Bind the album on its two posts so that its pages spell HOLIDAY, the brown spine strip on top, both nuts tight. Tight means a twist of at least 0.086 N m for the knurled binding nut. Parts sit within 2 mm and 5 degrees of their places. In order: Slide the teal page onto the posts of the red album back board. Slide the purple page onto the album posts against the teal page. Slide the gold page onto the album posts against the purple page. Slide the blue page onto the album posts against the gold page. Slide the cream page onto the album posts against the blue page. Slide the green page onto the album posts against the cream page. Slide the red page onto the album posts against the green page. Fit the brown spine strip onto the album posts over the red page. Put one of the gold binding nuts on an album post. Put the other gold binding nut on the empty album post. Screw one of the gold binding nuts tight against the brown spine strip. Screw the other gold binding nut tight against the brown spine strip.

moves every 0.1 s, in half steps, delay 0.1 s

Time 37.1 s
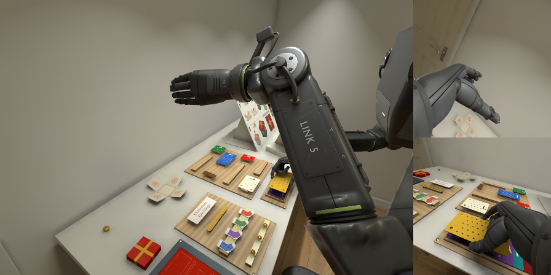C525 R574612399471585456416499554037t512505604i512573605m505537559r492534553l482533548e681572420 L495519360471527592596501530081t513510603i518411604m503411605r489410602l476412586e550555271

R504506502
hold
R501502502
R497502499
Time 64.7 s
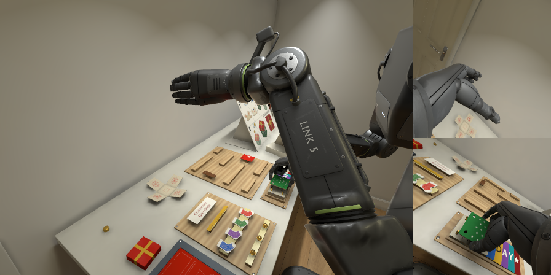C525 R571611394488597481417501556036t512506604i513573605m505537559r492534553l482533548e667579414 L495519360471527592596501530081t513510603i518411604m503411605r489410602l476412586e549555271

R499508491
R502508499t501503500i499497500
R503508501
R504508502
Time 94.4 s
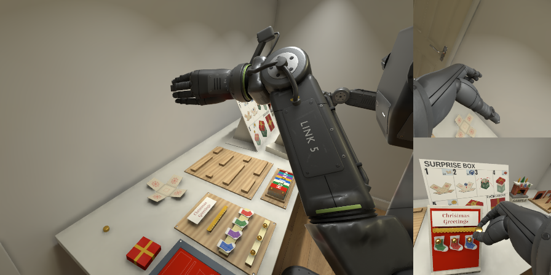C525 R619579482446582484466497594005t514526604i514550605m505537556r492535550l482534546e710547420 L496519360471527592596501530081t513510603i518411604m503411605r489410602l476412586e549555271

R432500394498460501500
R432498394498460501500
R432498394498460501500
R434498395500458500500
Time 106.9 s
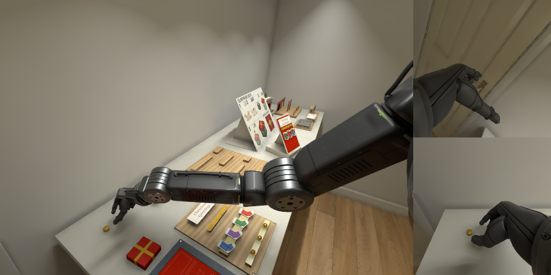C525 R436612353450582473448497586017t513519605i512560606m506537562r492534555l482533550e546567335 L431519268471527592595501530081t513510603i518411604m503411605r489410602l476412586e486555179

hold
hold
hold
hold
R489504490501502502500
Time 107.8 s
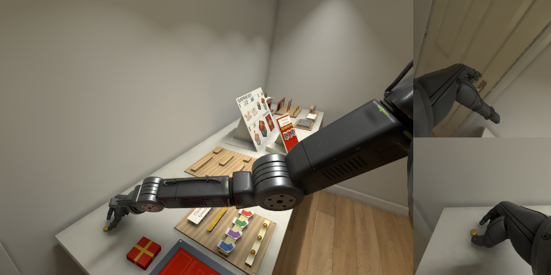C525 R432618352449582474451496587017t513518605i512560606m506537562r492534555l482533550e538563331 L431519268471527592595501530081t513510603i518411604m503411605r489410602l476412586e486555179

R498518497e475480495
R502512499e484486498
hold
hold
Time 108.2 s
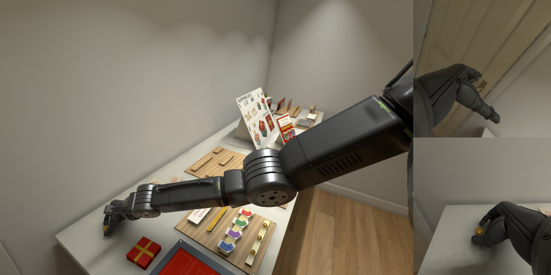C525 R430621351448582475451496587017t513519605i512560606m506537562r492534555l482533550e534559330 L431519268471527592595501530081t513510603i518411604m503411605r489410602l476412586e486555179

Rt499503500i500494500
R503500501t499506500i501492500
Ri501492500
Rt499506499i501492499
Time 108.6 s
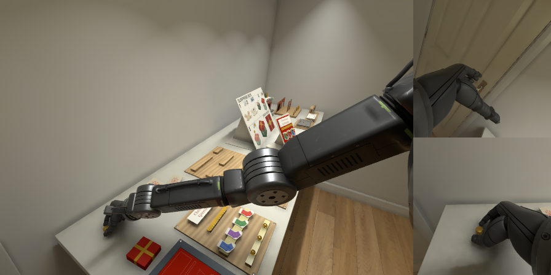C525 R430621350448582474451497587013t514520605i513555606m506537562r492534555l482533550e533559330 L431519268471527592595501530081t513510603i518411604m503411605r489410602l476412586e486555179

Rt499506499i501492499
Rt498505500i500493500
Rt498503499i500496499
Rt499506498i501494497m500500498r500500498l500500498
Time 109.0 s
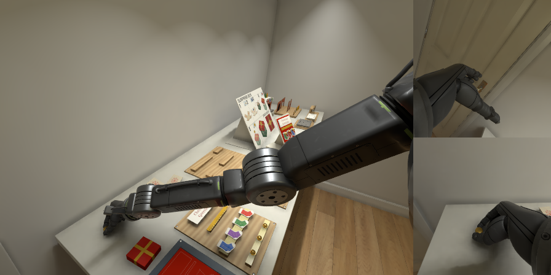C525 R430621351448582474451497587006t514524605i513549606m506537562r492534555l482533550e533559330 L431519268471527592595501530081t513510603i518411604m503411605r489410602l476412586e486555179

R503496501m500500497
R504478502t499509498i501492498r500500497
R503456501i501494499m500500497l500500498e521508525
R504440499t501507499r500500498e525508531
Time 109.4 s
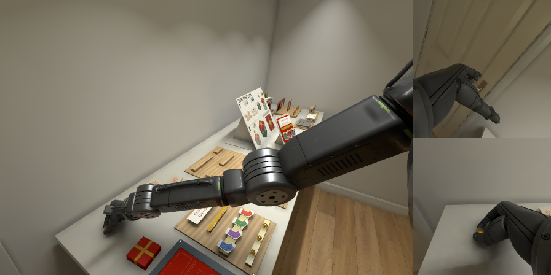C525 R430620351449582475452497587004t513525604i513548605m506537560r492534553l482533548e534560331 L431519268471527592595501530081t513510603i518411604m503411605r489410602l476412586e486555179

R504436499i501493498r500501498l500501499
R504444499l500501499
R503454498
R502472499
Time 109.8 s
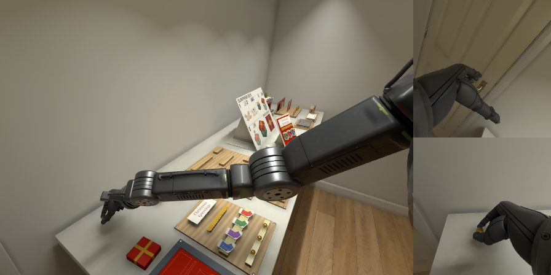C525 R430610351448582475452496587004t513526605i513548606m506537558r492534551l482533546e539561336 L431519268471527592595501530081t513510603i518411604m503411605r489410602l476412586e486555179

hold
hold
hold
hold
hold
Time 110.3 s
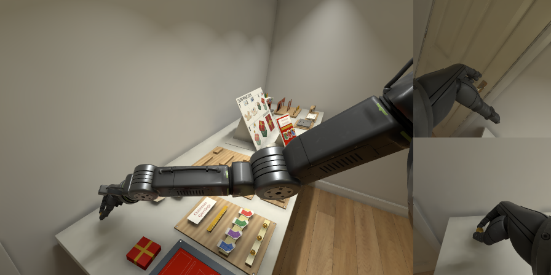C525 R430606351448582475451496587004t513525605i513548606m506537558r492534551l482534546e539561337 L431519268471527592595501530081t513510603i518411604m503411605r489410602l476412586e486555179

hold
R504496499
hold
hold
R503498501
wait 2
B500498500
B500491500
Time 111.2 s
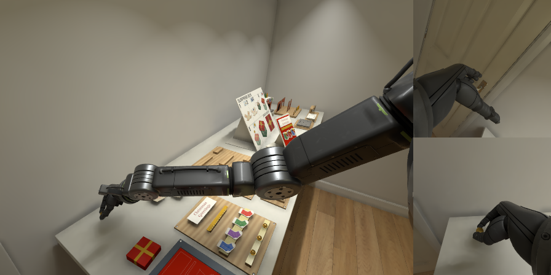C525 R430606351448582475451496587004t513525605i513548606m506537558r492534551l482534546e539562337 L431519268471527592595501530081t513510603i518411604m503411605r489410602l476412586e486555179

R504498502 B499482500
R506498506500500500500 B499472500
B498464500
B498456500
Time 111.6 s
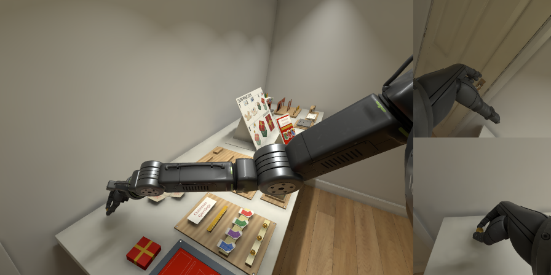C525 R434606356449582475451496587004t513525605i513548606m506537558r492534551l482534546e544562343 L435519273471527592595501530081t513510603i518411604m503411605r489410602l476412586e490555185

B498449499
B498443499
R503500501 B497438500
B497434500
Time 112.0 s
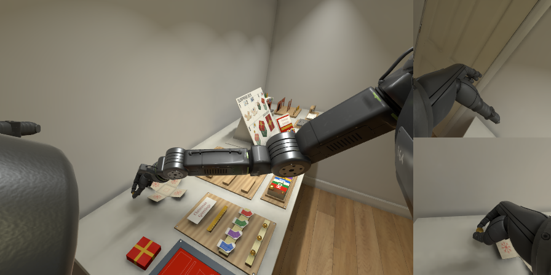C525 R447606374449582475452496587004t513525605i513548606m506537558r492534551l482534546e556561360 L448519291471527592596501530081t513510603i518411604m503411605r489410602l476412586e502555203

B497432499
B497432499
B497432500
B497434500
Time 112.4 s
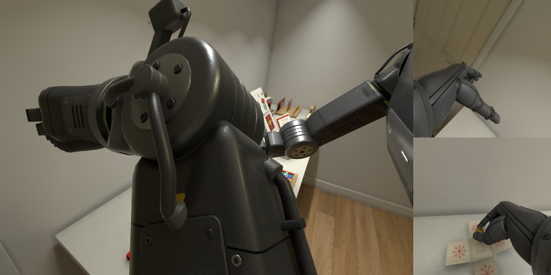C525 R465606399449582475452496587004t513525605i513548606m506537558r492534551l482534546e574562384 L466519316471527592596501529081t513510603i518411604m503411605r489410602l476412586e519555227

B497437500
B498442499
B498448499
B498454500
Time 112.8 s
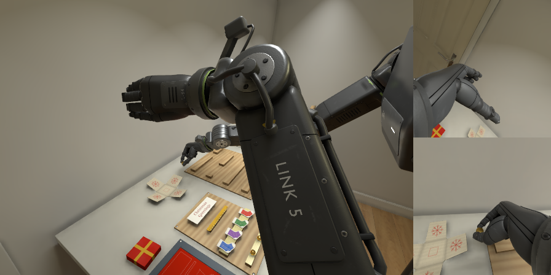C525 R481606421448582475452496587004t513525605i513548606m506537558r492534551l482534546e590561407 L482519339471527592596501529081t513510603i518411604m503411605r489410602l476412586e536555249

B498461500
B499470500
B499480500
B500489500
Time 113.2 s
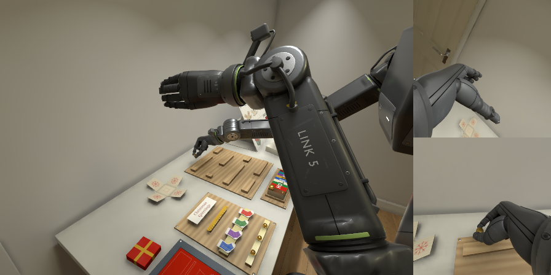C525 R491606436448582475452497588004t513525605i513548606m506537558r492534551l482534546e600561421 L492518353471527592596501529081t513510603i518411604m503411605r489410602l476412586e546555264

hold
hold
hold
hold
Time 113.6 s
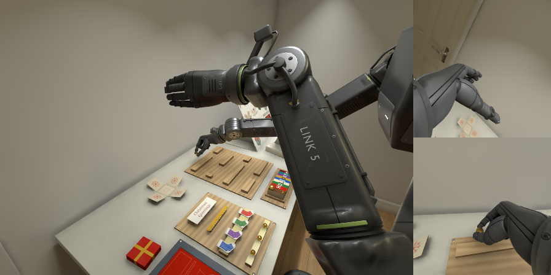C525 R492606438449582475452496588004t513525605i513548606m506537558r492534551l482534546e602561423 L493519355471527592596501529081t513510603i518411604m503411605r489410602l476412586e547555266

hold
hold
hold
hold
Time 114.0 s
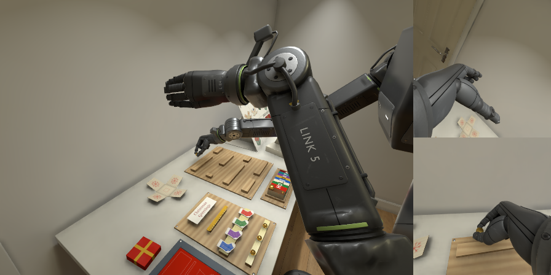C525 R492606438448582475452496588004t513525605i513548606m506537558r492534551l482534546e602561423 L493519355471527592596501529081t513510603i518411604m503411605r489410602l476412586e547555266

R526498485500496500500
R553498472500492500500
R583500455500488500500
R601500446500486500500
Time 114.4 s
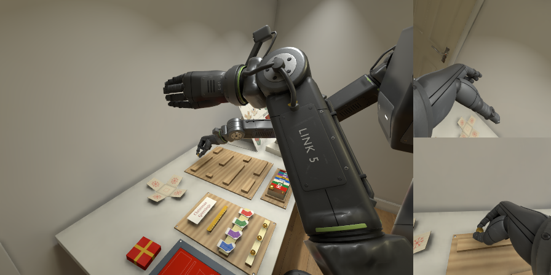C525 R496606436449582474450496587004t513525605i513548606m506537558r492534551l482534546e606564424 L493519355471527592596501529081t513510603i518411604m503411605r489410602l476412586e547555266

R610500437500484500500e608542515
R611500436498484501500e606532516
R612500433498484501500t502507499e605524514
R612500433499482498500t502508498i501492497m500500499
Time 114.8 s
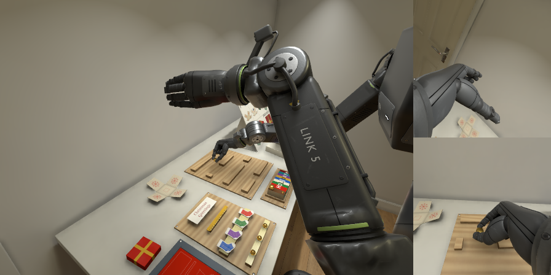C525 R515606425451582470443496582004t513525605i513548606m506537558r492534551l482534546e625572427 L493519355471527592596501529081t513510603i518411604m503411605r489410602l476412586e547555266

R613500435499482498500l500500499
R613500435499482498500r499501499
R613502435498482501500i501493498m500500499
R612500433498482501500e598492503
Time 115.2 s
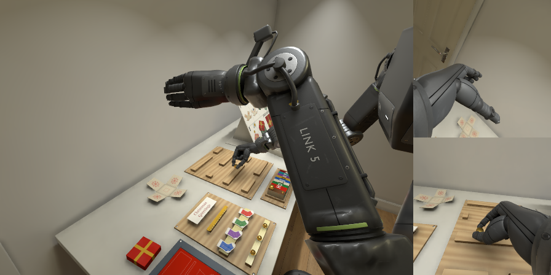C525 R535606413455582465435496575003t515526605i513547606m506537557r492535550l482534545e644575428 L493519355471527592596501529081t513510603i518411604m503411605r489410602l476412586e547555266

R610500435500484500500e594486505
R611500436499484498500
R611502436499484498500
R608504436497484499500
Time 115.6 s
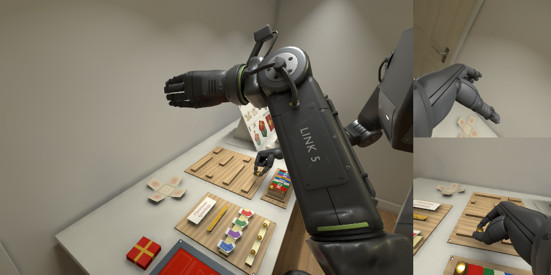C525 R555606401459582461427496569003t515526605i513548606m506537556r491535550l482534545e662573428 L493519355471527592596501529081t513510603i518411604m503411605r489410602l476412586e547555266

R593508446498488501500
R574512456500490500500
R543510474
R519506490t500505499i501493498
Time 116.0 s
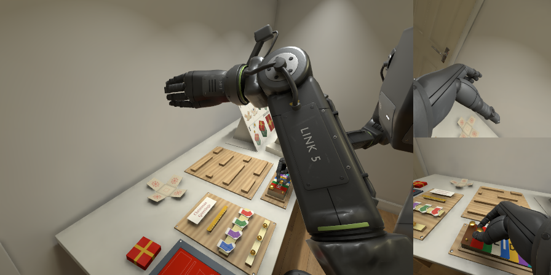C525 R572608391462582457422496563003t515526605i513548606m506537556r491535550l482534545e677569425 L493519355471527592596501529081t513510603i518411604m503411605r489410602l476412586e547555266

hold
Rm500500501r500499501l501500501
R502500499t500506498i501494498
hold
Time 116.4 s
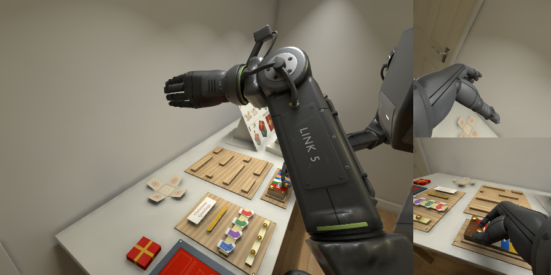C525 R574608390463582457421497562004t515525605i513547606m506537556r491535550l482534545e678569425 L493519355471527592596501529081t513510603i518411604m503411605r489410602l476412586e547555266

hold
hold
R502500499
hold
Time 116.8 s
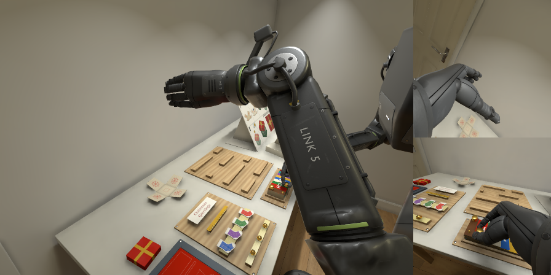C525 R574609390463582457421497562004t515525605i513547606m506537557r491534551l482534546e678569425 L493519355471527592596501529081t513510603i518411604m503411605r489410602l476412586e547555266

hold
R489522491
R476540482e474520479
R471538478e470522477
R476522482e475518483
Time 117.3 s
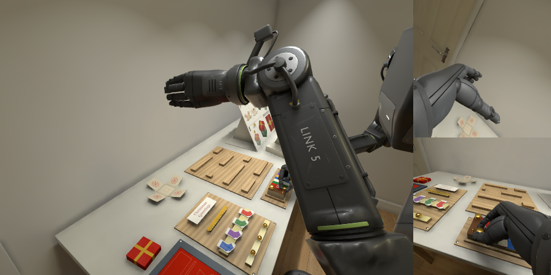C525 R571613388463582457421496562004t515525605i514546606m506537557r491534551l482534546e676571422 L493519355471527592596501529081t513510603i518411604m503411605r489410602l476412586e547555266

R486520483t499507499i501495499
R492522488
R496522493t499509498
R496524493i500498499
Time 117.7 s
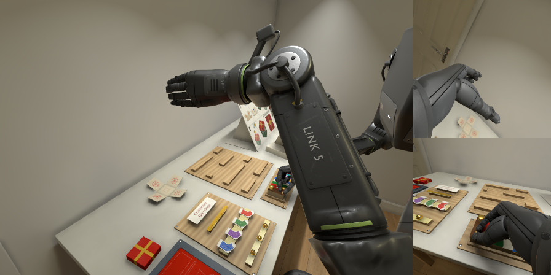C525 R570613386462582457421496561003t514524605i515542605m506537557r491534551l482534546e673572421 L494518355471527592596502529081t513510603i518411604m503411605r489410602l476412586e547555266

R496526493t499509498m500500499r500501499l500500499
R497526495i500498499
R494528494
hold
R497500499500500500500 L496502501
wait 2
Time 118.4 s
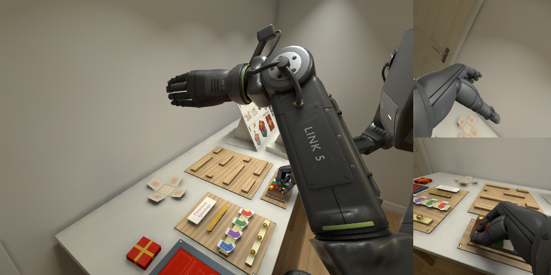C525 R570613386462582456421496561003t514524605i515542604m506537556r491535550l482534545e673572422 L494518355471527592596502529081t513510603i518411604m503411605r489410602l476412586e547555266

hold
hold
hold
R498502501
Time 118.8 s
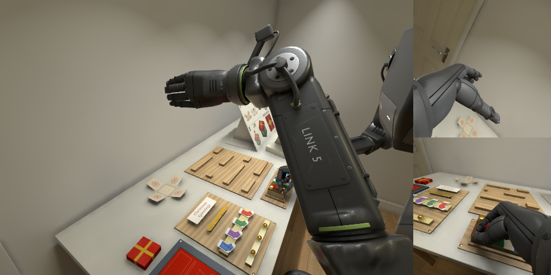C525 R570613386462582456421496561001t513525605i515540604m506537556r491535550l482534545e674572421 L494519355471527592596501529081t513510603i518411604m503411605r489410602l476412586e547555266

R501500502
R501498502
R501498502
Rt500506498i500502500m500500501r500499501l500500501
